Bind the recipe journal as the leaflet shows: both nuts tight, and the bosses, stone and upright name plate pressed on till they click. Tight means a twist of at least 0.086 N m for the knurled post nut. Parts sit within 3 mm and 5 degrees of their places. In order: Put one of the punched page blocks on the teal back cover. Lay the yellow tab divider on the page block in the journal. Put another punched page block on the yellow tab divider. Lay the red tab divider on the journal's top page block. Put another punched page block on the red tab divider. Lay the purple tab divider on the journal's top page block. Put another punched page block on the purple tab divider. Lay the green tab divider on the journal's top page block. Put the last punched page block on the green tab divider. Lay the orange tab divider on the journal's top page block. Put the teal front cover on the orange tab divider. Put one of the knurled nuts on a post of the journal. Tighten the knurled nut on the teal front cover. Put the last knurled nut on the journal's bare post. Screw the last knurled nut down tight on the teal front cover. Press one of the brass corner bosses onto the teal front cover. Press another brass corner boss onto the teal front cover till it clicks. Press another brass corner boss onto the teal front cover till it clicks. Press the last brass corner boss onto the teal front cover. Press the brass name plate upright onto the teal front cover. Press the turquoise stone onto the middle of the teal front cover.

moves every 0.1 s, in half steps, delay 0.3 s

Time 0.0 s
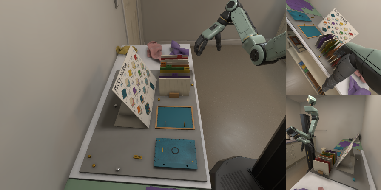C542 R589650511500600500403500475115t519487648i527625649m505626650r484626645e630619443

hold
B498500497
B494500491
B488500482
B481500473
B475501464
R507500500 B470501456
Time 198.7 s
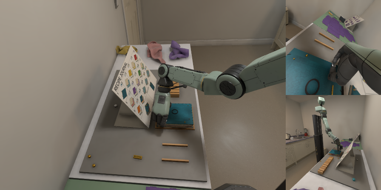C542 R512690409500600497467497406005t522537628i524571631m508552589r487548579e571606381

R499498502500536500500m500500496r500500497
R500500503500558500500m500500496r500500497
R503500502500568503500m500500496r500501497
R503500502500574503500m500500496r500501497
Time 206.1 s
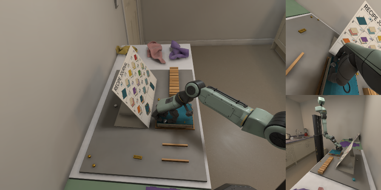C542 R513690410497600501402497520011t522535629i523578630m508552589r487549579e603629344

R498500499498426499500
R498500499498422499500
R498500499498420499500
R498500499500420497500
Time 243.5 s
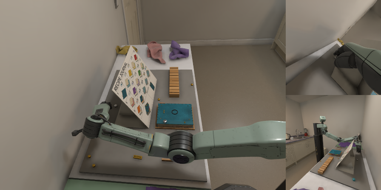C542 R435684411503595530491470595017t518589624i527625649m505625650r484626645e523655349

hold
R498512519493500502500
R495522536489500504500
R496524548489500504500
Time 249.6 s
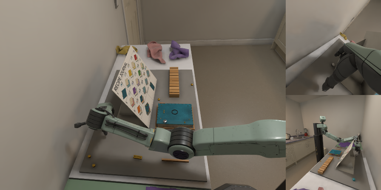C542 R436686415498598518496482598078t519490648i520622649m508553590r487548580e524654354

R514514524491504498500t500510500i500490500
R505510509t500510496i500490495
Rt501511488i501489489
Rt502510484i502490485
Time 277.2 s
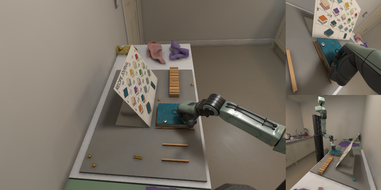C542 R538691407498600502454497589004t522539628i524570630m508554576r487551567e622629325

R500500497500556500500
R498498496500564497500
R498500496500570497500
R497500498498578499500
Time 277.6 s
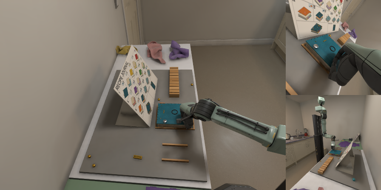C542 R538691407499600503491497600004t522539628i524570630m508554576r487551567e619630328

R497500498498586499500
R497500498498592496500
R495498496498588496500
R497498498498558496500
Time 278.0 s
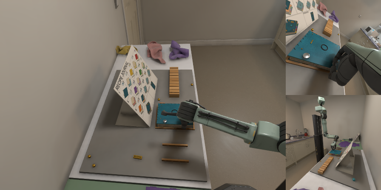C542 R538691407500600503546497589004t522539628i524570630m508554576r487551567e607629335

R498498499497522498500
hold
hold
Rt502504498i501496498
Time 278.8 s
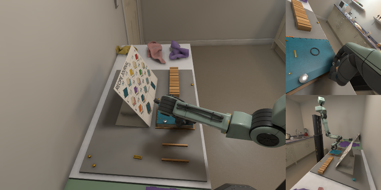C542 R538691406502600502584497554004t522539628i524570630m508554576r487551567e589625345

Rt500499500
Rt500495500i499504500
Ri499507499m500499506r500498505
Rt501497500i499507499m500498509r500499506
Rt501501500i500504500m500498509r500499506
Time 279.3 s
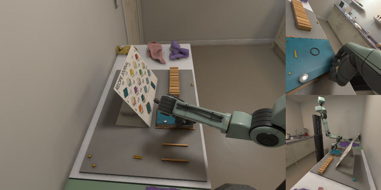C542 R538691406503600501584497554007t521537628i524573630m508554576r487551567e589625345

R500500500500482500500i500500501m500500507r500499507
R500502503500444500500r500499506
R503502502502418501500m500501503r500499505
R504500501502410501500
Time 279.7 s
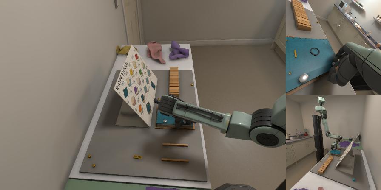C542 R538690406503600501583497556012t522534628i523579630m508551585r487550574e589625345

R503500500502412501500t500500501
R499502502502420501500
R499502502502428501500
R500500503500436503500
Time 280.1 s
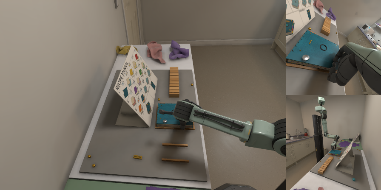C542 R538691407502600502537497593011t522535628i523578630m508552589r487548579e604629337

R502500501500444503500
R500500500502448501500
R500502500502450501500
R500502503499452502500t500501499
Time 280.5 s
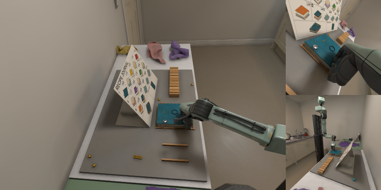C542 R538691407500600503485498599012t522534629i523578630m508552589r487548580e617630329

R500500503499454502500
R500500503502456501500t499501499
R500500503502456501500t498502499
R500500503499456502500
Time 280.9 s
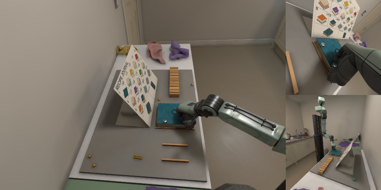C542 R538691407499600502449498586012t523534629i523578630m508552589r487548580e622629325

R499500504499454502500
R500500507500454500500t496503499
R500500507500454500500
R500500507500450500500t494503498
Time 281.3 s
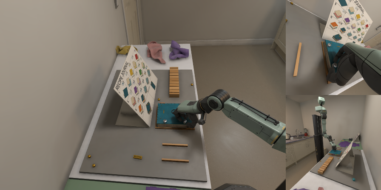C542 R537691407498600502424497565013t525533629i523578630m508552589r487548580e621629324

R500500510498446499500t493503498
R499500512497442500500t492502498
R499500512499436502500t491502498
R499498512500428500500t490502499
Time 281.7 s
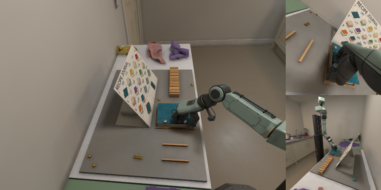C542 R537691406498600502405497532012t526534629i523578630m508552589r487548580e617630328

R497498510498422499500t490501499
R495498509498414499500
R494498508498408499500
R494496508498406499500t493498501
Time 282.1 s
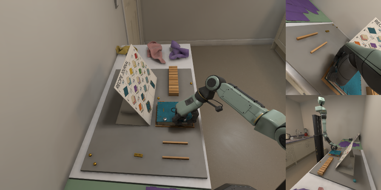C542 R537691406497600501402497482010t523536628i523578631m508552589r487548580e610629339

R496496502496412499500t498498502
R494496505497444500500t498497502
hold
hold
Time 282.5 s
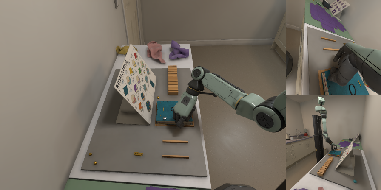C542 R537691406498600499434498425010t521537627i523578631m508552589r487548580e599625358

hold
R492484504498498499500t494498501
R493468510
R494472524500496497500t494499500
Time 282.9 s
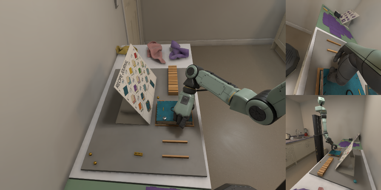C542 R537691406498600498447497415011t523535629i523578631m508552589r487548580e595622364

R497488533501494498500
R497502530500494500500t494500499
R498514519t498501498
R501522506t503501499
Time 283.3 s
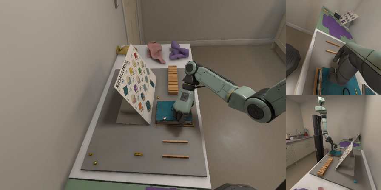C542 R537686408499600498449497414013t523533630i523578631m508552589r487548580e594621365

R500520500t505501500
R501510498
R501502498
hold
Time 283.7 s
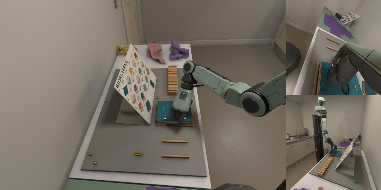C542 R537690412499600497451497413012t519534628i523578631m508552589r487548580e592619370

hold
Rt500501500i500498500
Rt500504500i500495500
hold
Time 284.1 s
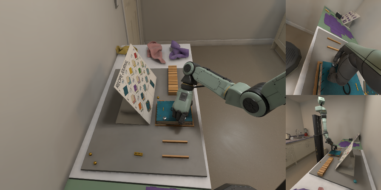C542 R537690412499600498451497413012t522535629i523578631m508552589r487548580e592619370

Rt500504500i501495500
Ri501495500
Ri500498500
Rt500498499i500498499
Rt501502498i501496497m500500498r500501498
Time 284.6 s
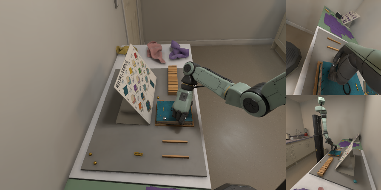C542 R537691412499600498451497413005t522538629i524573631m508552589r487548580e592619370

R499502502t501506497i502492496m500500496r500500496
Rt501507497
R500498503500506500500t500507497i501491496m500500496r500500496
R500498503500540500500m500500496r500500497
R500500503500576500500m500500496r500500497
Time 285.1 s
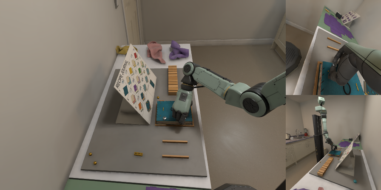C542 R537691412499600497451497413003t523539628i525571630m508552586r487549577e592619370

R503500502502590501500t501507498m500500496r500501497
R505498504502592501500m500500496r500501497
R502500504500590503500
R502500504502584501500m500500497r500501497
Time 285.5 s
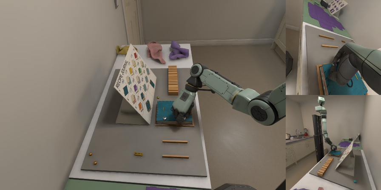C542 R537691412499600498422498438003t522540627i524571630m508553582r487548573e597623364

R505498504502576501500
R503498502502568501500t501507497m500501498r500501498
R503500502502564501500r500501498
R503498502503556502500
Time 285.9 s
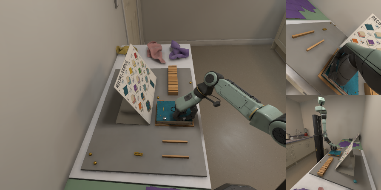C542 R537691412498600499400498499003t522540628i524571630m508553577r487550569e608629345

R503498502503552500500
R503498502503548500500
R503498502502548501500
R503498502502548501500
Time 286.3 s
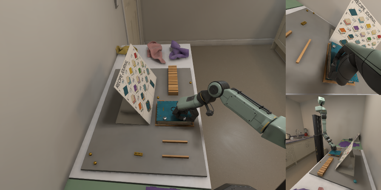C542 R538691412497600501410497544003t522540628i524570630m508554576r487551567e614630332

R503498502503546500500
R503498502501544498500
R503498502500544500500
R503498500501546498500
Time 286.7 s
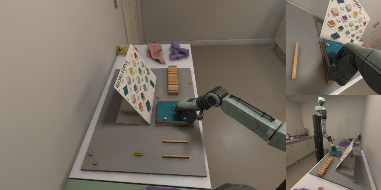C542 R538691412498600502433497574003t522539628i524570630m508554576r487551567e618630327

R503500500501550498500
R503500500501550498500
R503498500500550497500
R503498500498556499500
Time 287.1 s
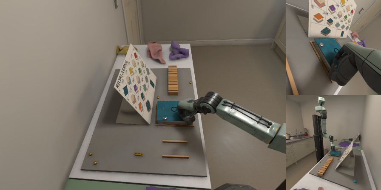C542 R538691412498600503462497592003t522539628i524570630m508554576r487551567e619630327

R504498498498562499500
R504500498500568497500
R502500497500576497500
R502498497498584499500
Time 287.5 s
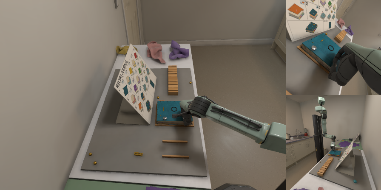C542 R538691412499600503503497600003t522539628i524570630m508554576r487551567e615630331

R501498496498588499500
R500498497497586498500
R501498498497558498500
R501498498
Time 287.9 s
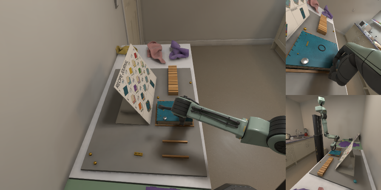C542 R539691412500600503559497581003t522539628i524570630m508554576r487551567e601628339

hold
hold
R501498498498500499500t501505498i501496498
Rt500501500i500499500
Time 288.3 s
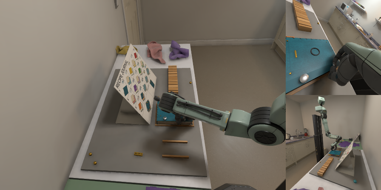C542 R538691412502600503582497557003t522539628i524570630m508554576r487551567e588625346

Rt500499500i500501500
hold
Rt500499500i499502500
Rt500498500
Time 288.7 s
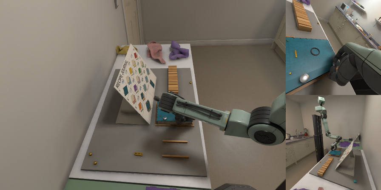C542 R538691412503600502582497556004t522538628i525570630m508554576r487551567e588625346

Rt501494501i499506500
Rt501494501i499509500m500499506r500498505
Ri499511500m500498509r500497508
Rt500496501i498511501m500498509r500497508
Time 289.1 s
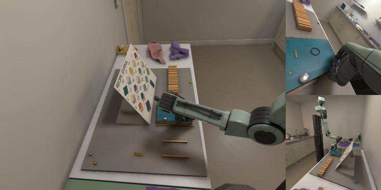C542 R538691412502600502582497557006t522537628i524571630m508554576r487551567e588625346

R506498502500482500500i498511501m500500507r500499507
R508498503500444500500m500501505r500500505
R506498502498418499500t500501501i499504501r500501504
R504500501500412500500t500501499i500498500
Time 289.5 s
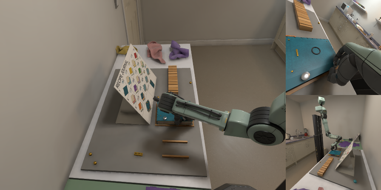C542 R537691411502600502581497558012t522533628i524576629m508551585r487548575e588625346

R500500503502414501500t501505498i501494499m500500498r500501498
R500500503502422501500t501507497i502491497m500500496r500500496
R499500502502430501500t501508498i502492498
R499500502500436503500t501506499i501494499m500500496r500500497
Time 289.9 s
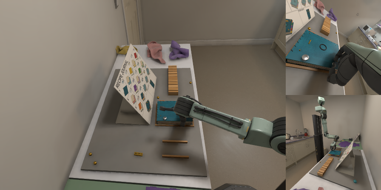C542 R539691412502600502536497593016t522532628i523582630m508552589r487549580e603629338

R499498502502442504500t499495502i499503502m500500504r500500504
R499498502503448502500t499495502i499503502m500500503r500500503
R500500503502450501500m500500501r500500501
R500500503500450503500t499500501i499502501m500500502r500500501
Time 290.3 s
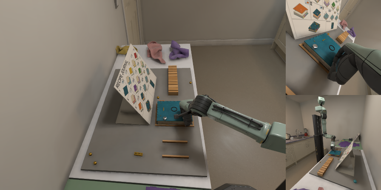C542 R539691412501600502485498599005t524539627i525573628m508552584r487549575e615630331

R498498503500452503500i499502501
R498498503502454501500t499502500i499503501
R499500504502454501500r500500501
R499500504500454500500t498502499i500501500
